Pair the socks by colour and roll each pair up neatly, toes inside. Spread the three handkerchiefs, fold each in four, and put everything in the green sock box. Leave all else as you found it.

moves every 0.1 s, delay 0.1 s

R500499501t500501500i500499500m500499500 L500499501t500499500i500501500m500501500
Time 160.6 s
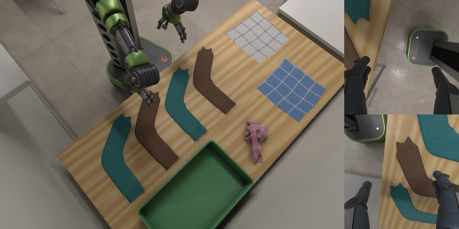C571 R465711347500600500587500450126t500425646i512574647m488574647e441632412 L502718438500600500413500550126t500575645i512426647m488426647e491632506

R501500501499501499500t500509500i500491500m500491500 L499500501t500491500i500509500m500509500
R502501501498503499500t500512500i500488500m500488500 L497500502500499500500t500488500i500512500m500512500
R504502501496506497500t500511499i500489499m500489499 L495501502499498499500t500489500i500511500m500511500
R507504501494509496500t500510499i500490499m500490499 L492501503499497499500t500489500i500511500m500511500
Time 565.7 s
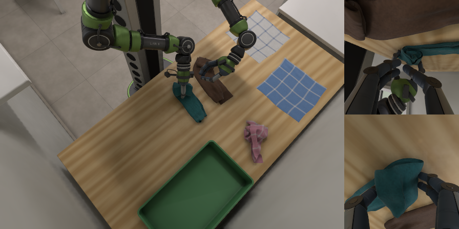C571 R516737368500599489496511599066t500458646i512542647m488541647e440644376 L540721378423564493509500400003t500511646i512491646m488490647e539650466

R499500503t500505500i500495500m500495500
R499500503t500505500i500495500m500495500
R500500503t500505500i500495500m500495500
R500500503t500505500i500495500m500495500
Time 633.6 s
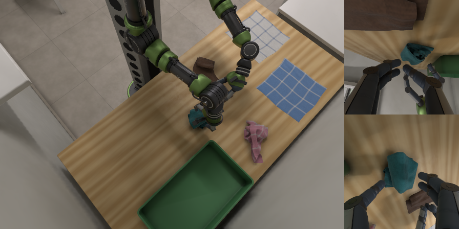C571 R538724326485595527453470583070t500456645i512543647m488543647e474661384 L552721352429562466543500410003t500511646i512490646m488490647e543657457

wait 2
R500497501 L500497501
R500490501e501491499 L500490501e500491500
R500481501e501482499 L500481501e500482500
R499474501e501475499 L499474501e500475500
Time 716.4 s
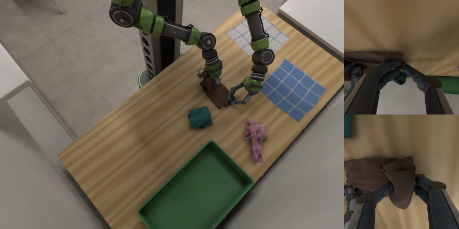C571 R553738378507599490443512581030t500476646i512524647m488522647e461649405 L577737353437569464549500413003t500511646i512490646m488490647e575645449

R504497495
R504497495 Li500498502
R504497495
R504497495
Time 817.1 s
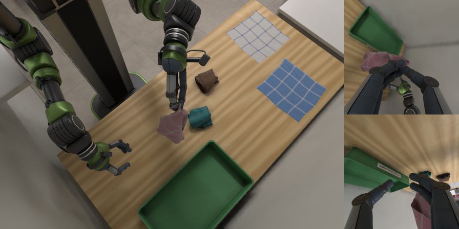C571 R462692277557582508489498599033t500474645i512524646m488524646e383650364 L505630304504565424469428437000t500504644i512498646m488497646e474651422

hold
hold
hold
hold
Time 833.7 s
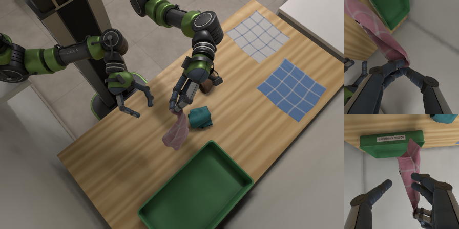C571 R478669315563541435572501570040t500471646i512528646m488528646e371649346 L506635303454549427525427436000t500504644i512498647m488498646e478650419

R492504499501496501500 L500503501501502512500
R492505499501496501500 L500502501501502512500
R492505498501497501500 L500502501502502513500
R492506497501497501500 L500503500502501513500
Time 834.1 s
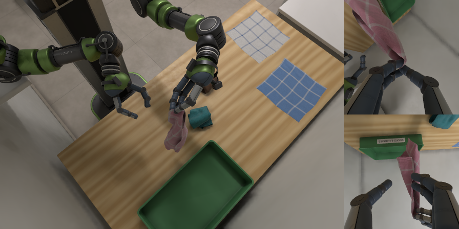C571 R475671315566543439568501573040t500471646i512528646m488528646e365647345 L507636303444542428535434434000t500504643i512498647m488498646e479650418

R492506496501497501500 L500503500502501513500
R492507496501496501500 L500503500501501512500
R492508495501496501500 L500502501501502512500
R492508494501496501500 L500502501501502513500
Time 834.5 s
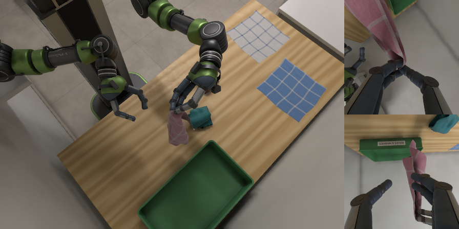C571 R473673313568545442565500576040t500471646i512528646m488528646e360646346 L507637303437535430543441432000t500504643i512498647m488498646e480650417

R492509493501497501500 L500502501501502513500
R493508493501497501500 L500502501501501512500
R494508493501497500500 L500502501501501511500
R494507494500497500500 L500502501501501509500
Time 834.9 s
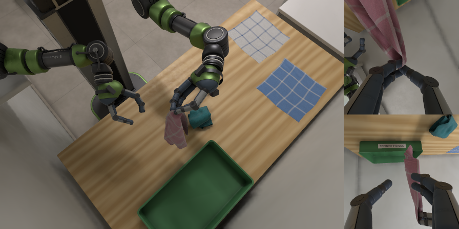C571 R470676311569546445562500578040t500471646i512528646m488528646e357644347 L507638303432527432549448430000t500504643i512498647m488498646e480650417

R495506495500498500500 L500501501501501507500
hold
L499500501
L499500501500500501500
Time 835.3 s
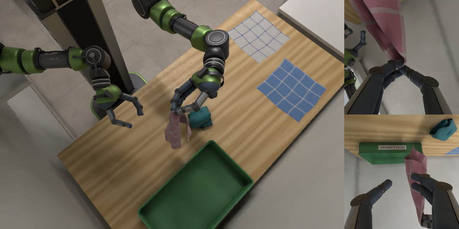C571 R469678309571546447560500580040t500471646i512528646m488528646e354643349 L507638303429521433553454429000t500504643i512498647m488498646e481650416

hold
hold
hold
hold
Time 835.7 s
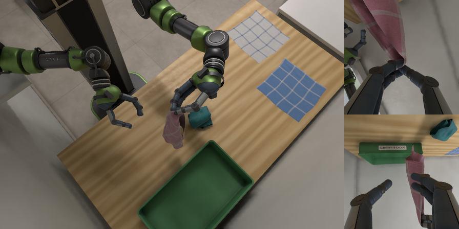C571 R469678309571547447560500580040t500471646i512528646m488528646e354643349 L507638303429521433554454429000t500504643i512498647m488498646e481650416

hold
hold
hold
hold
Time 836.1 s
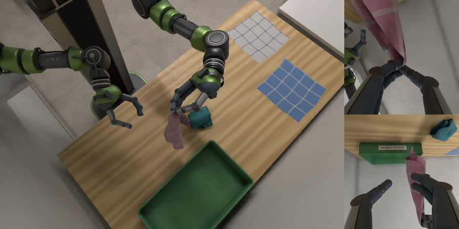C571 R469678309571547447560500580040t500471646i512528646m488528646e354643349 L507638303429521433554454429000t500504643i512498647m488498646e481650416

hold
hold
hold
hold
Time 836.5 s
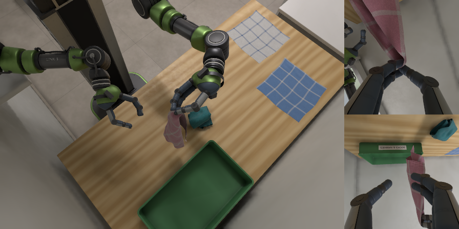C571 R469678309571547447560500580040t500471646i512528646m488528646e354643349 L507638303429521433554454429000t500504643i512498647m488498646e481650416

hold
hold
hold
hold
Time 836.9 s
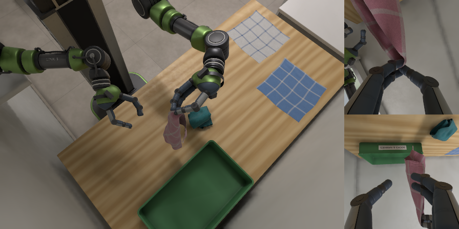C571 R469678309571547447560500580040t500471646i512528646m488528646e354643349 L507638303429521433554454429000t500504643i512498647m488498646e481650416

hold
hold
hold
hold
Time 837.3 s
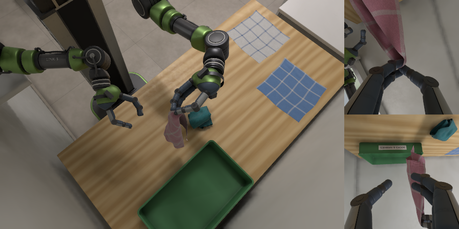C571 R469678309571547447560500580040t500471646i512528646m488528646e354643349 L507638303429521433554454429000t500504643i512498647m488498646e481650416

hold
hold
hold
hold
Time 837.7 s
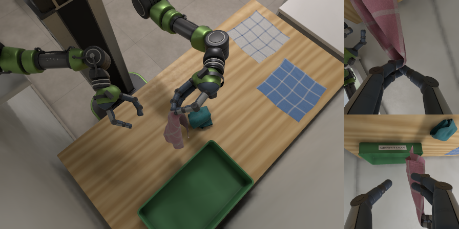C571 R469678309571547447560500580040t500471646i512528646m488528646e354643349 L507638303429521433554454429000t500504643i512498647m488498646e481650416

hold
hold
hold
hold
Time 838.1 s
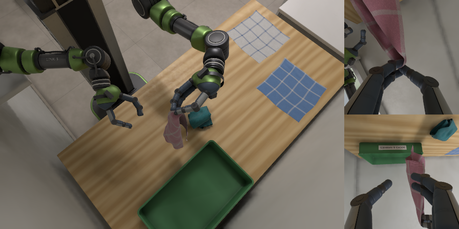C571 R469678309571547447560500580040t500471646i512528646m488528646e354643349 L507638303429521433554454429000t500504643i512498647m488498646e481650416

hold
hold
hold
hold
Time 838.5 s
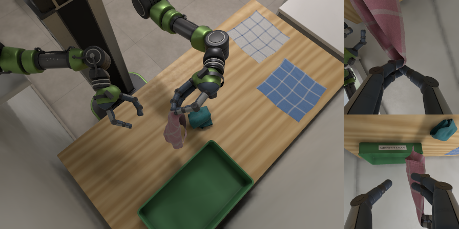C571 R469678309571547447560500580040t500471646i512528646m488528646e354643349 L507638303429521433554454429000t500504643i512498647m488498646e481650416

R503502503500501500500t500497500i500503500m500503500
R507504506499503499500
R512506509498505499500
R516508511498507498500
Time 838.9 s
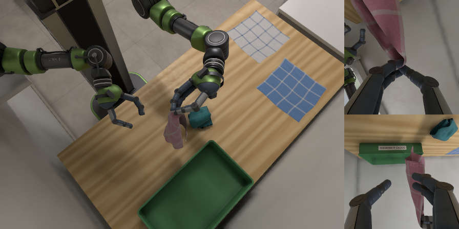C571 R470679310570546445561500579044t500469646i512530647m488530646e356644348 L507638303429521433554454429000t500504643i512498647m488498646e481650416

R519509513498508498500
R522511513498509497500
R523511512498509497500
R524510511497509497500
